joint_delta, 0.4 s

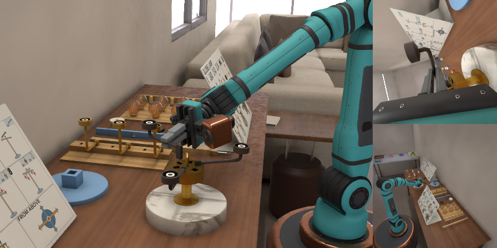R joints -49 -4 126 120 35 140, 421 588 162, 18 97 -19, -5 -18 -98, 7. Base. Camera -48 1437 537, 42 -85 -32, -89 -45 2

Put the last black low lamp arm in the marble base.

R501510512525513467493 B500500500
